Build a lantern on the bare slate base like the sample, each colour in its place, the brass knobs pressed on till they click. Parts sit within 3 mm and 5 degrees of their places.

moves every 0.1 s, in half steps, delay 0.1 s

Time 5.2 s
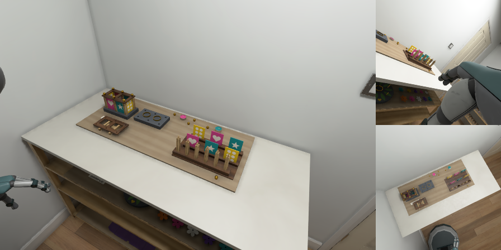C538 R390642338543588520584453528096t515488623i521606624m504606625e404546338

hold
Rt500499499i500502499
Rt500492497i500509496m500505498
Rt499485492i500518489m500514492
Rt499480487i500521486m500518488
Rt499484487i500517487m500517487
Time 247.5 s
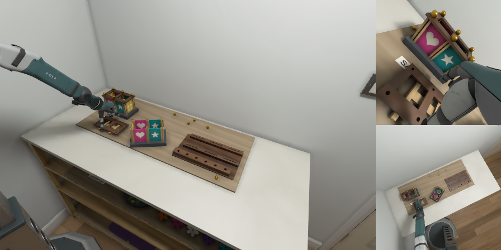C538 R407668468507600496544501590071t515488623i515606624m506543574e361551391

R502532501
R502538501503500500500
R500532500
R498520499
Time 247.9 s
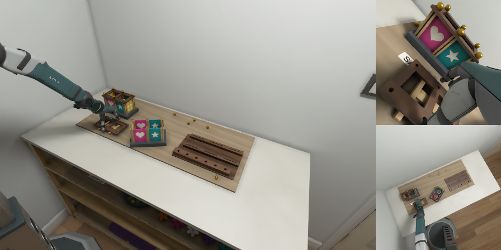C538 R407674468507600496545500590071t515488623i515606624m506543574e363555394

R500506500500500500500
hold
Rt500504501i500496501
hold
Rt500507501i500491501
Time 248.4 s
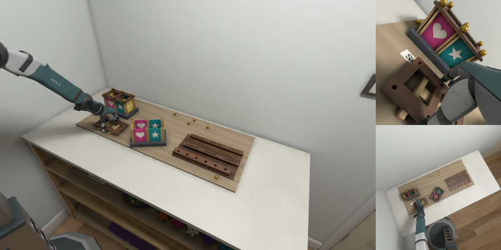C538 R407675468507600496545500590070t515489623i515604624m506543574e363555394

R500500500t500503501i500494501
Rt500505501i500495501m500500499
Rt500507502i500496502m500500497
hold
Rt500506501i500494501m500500497
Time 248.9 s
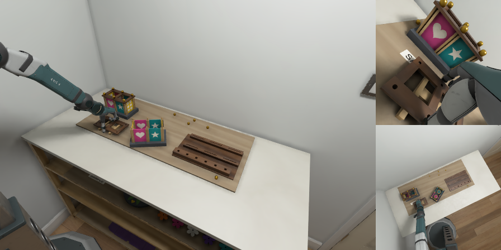C538 R407675468507600496545500590065t515492624i515600625m506544573e363555394

Rm500500497
hold
Rm500500497
R500498500
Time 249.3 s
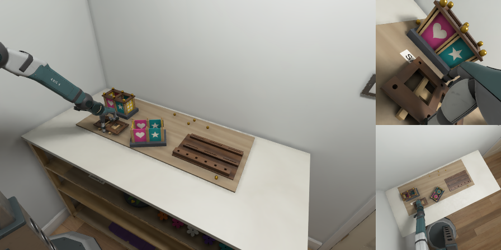C538 R407675468507600496545500590064t515493624i515599625m506544569e363555394

R500490500
R500482500
R500484500
hold
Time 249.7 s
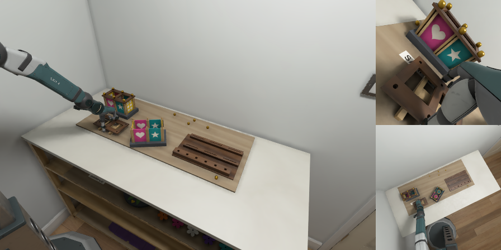C538 R407673468507600496545500590064t516493624i515599625m506544567e362554393

hold
hold
R500480500
R500458500
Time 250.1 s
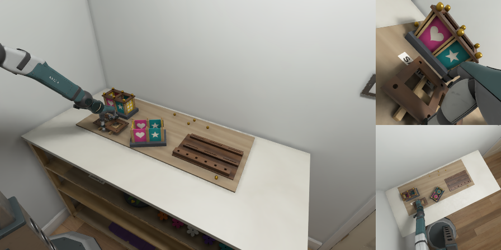C538 R407673468507600496545500590064t516493624i515599625m506544567e362554393

R502434501
R505418504
R511406512
R516402518
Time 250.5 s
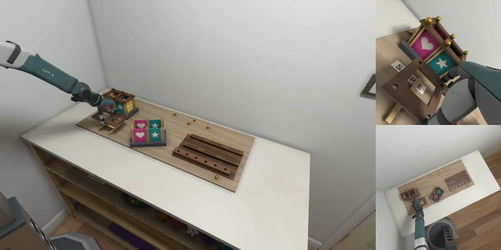C538 R408658469507600497545500589064t516493624i515599625m506544567e358546386

R526408528500502500500
R537418540
R551446555
R562472567500502500500
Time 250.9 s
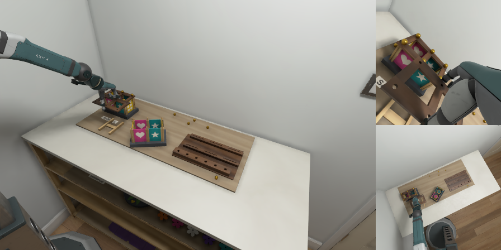C538 R414640475507600496545500589064t516493624i515599625m506544567e359546386

R567494573500502500500
R565506569
R551518555501502498500
R534524537
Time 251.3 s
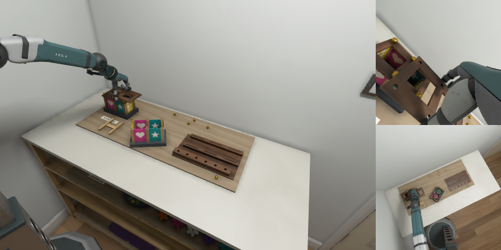C538 R426638488507600495547501589064t516493624i515599625m506544567e365557394

R518516519
R506506505
hold
hold
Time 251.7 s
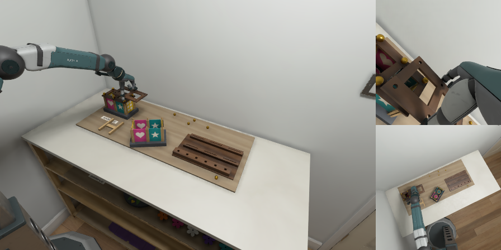C538 R430642493507600496547500588064t516493624i515599625m506544567e368564398

hold
B496500502
B490500506
B482500510
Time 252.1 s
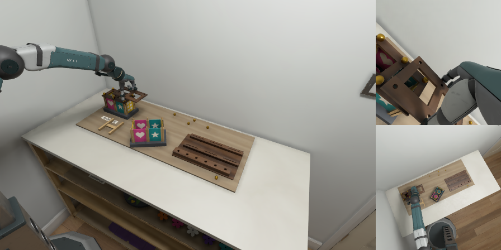C538 R430642493508600496547500588064t516493624i515599625m506544567e368564398

B475500514
B468499518
B461499522
R499500502 B454499524
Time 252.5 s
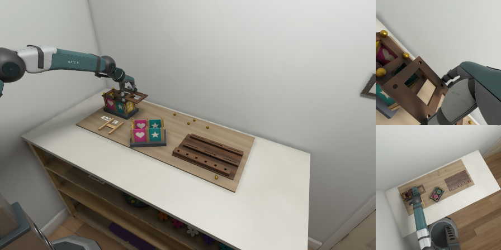C538 R431642490508600496544500590064t515493624i515599625m506544567e373564392

R500500500 B448499526
B443498530
B439498533
B435498535
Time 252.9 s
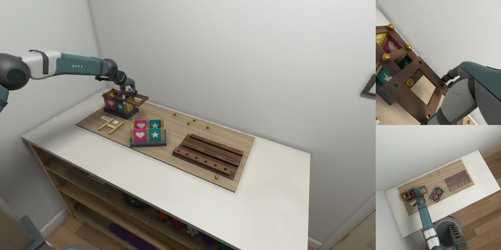C538 R434642482508600497535500594064t516493624i515599625m506544567e386564377

R500498500 B431498536
B428497539
B426497540
B425497540
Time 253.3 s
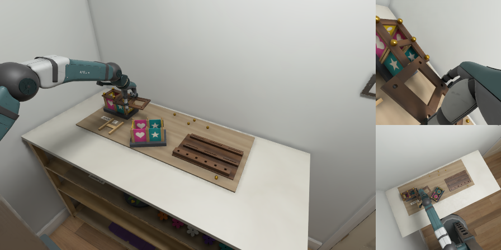C538 R438642473508600498526500597064t515493624i515599625m506544567e398564367

B425497538
B425497540
B426497539
B428497538
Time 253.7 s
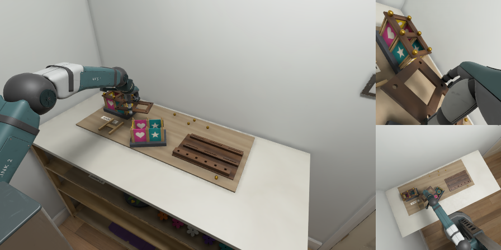C538 R443642463508600499515500599064t515493624i515599625m506544567e417564353

B431498536
B434498534
B438498533
B443498532
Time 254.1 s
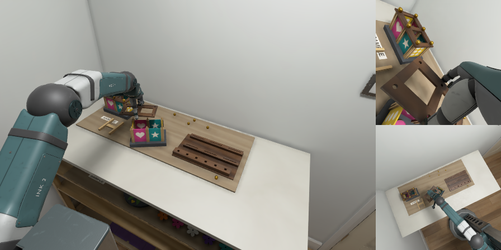C538 R451642455508600500504500600064t515493624i515599625m506544567e436564342

B448498528
B454499524
R500500500 B460499520
B467499517
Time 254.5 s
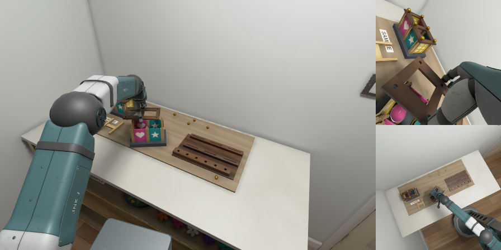C538 R457642448508600501495500600064t515493624i515599625m506544567e454564334

R500500500 B474499514
B482499509
B489499505
hold
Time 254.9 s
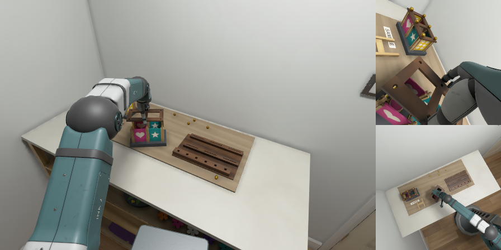C538 R460642446508600501491500600064t515493624i515599625m506544567e459564332

hold
hold
hold
hold
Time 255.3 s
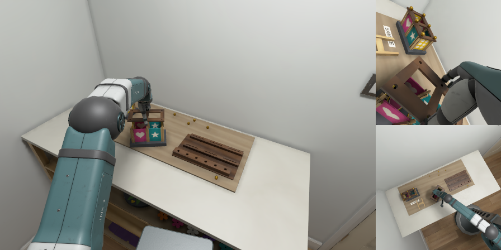C538 R460642446508600501491500600064t515493624i515599625m506544567e460564332

R500500500
hold
hold
hold
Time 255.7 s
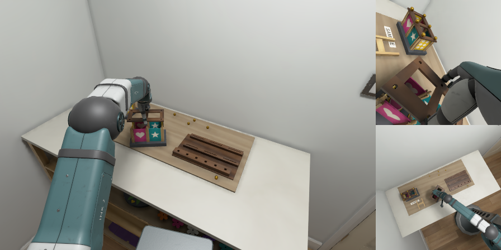C538 R460642446508600501491500600064t515493624i515599625m506544567e460564332

R502512497501498498500 B500500500
R504524495
R504528495
R501526498
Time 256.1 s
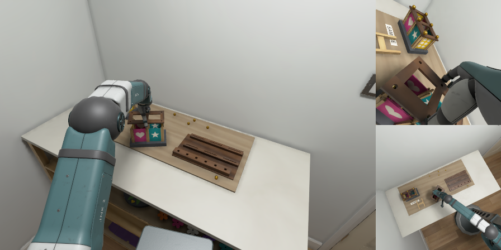C538 R460646445509600502490499599064t515493624i515599625m506544567e460564332

R500520500
R500514500
R500508500
R500508500
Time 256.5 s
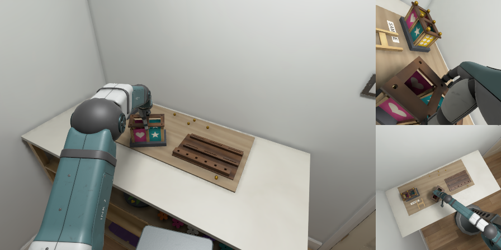C538 R460649445509600502490499600064t515493624i515599625m506544567e460566333

R500508500
R500510500
R501510498
R501510498
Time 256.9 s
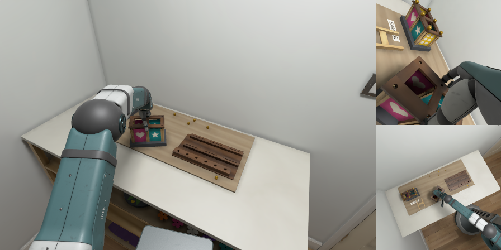C538 R460651445509600502490499600064t515493624i515599625m506544567e460566334

hold
hold
hold
R498502499
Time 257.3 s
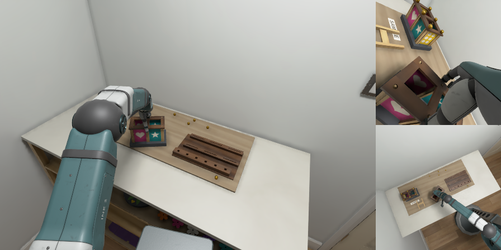C538 R460652445509600502490499600064t515493624i515599625m506544567e460567334

R500506500
R500508500
R500508500
hold
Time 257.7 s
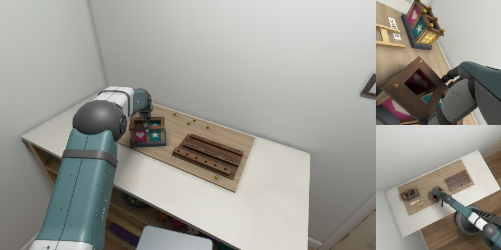C538 R460653445509600502490499600064t515493624i515599625m506544567e460567334

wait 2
R500502500t500503501i500498501
Rt501500500i500499500
Rt500498500i500502500
Rt500496499i500503499
Rt500495499i500506499m500500502
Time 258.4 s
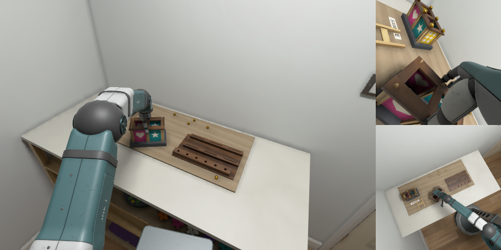C538 R460654445509600502490499600068t515490624i515602625m506544567e460567334

Rt500497499i500505498m500500504
Rt500499500i500502500m500500505
Rm500500504
Rm500500503
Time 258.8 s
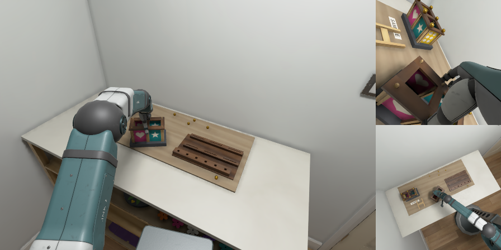C538 R460654445509600502490499600073t515487623i515606623m506543573e460567334

hold
hold
hold
Rt500501500
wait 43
R500482500
R502468497t500510502i500490502
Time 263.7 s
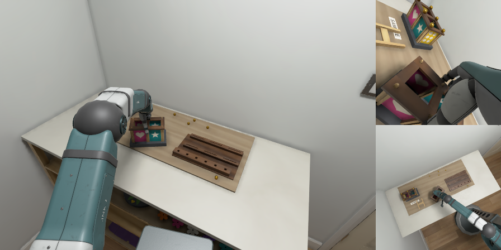C538 R460654445509600502490499600071t515488623i515606624m506543574e460567334

R512462489502508504500t500518502i500483502
R522472479501516508500t500516501i500485501
R531480471502524514500t500511500i500489500
R539488464502528517500t500511500i500489500
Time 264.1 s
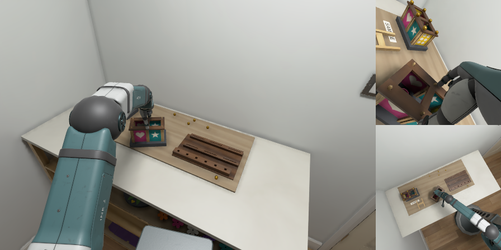C538 R463647442505600502497498600046t515505625i515589626m506543574e462561330

R542494460504530518500t500514500i500489500
R544496458504530518500t500512500i500489500
R542496460504530518500t500509500i500488500
R544496461504530518500t500507500i500495500
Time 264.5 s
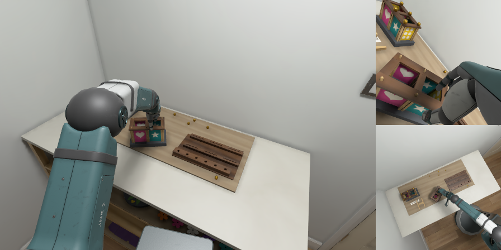C538 R471645434493600505520497598025t515519625i515575626m506543574e466553324

R544498458505530517500t500503500i500495500
R544498458505530517500t500499500i500498500
R542502460505530517500t500503499i500493499m500500499
R542510460505530517500t500501500i500499500m499500500
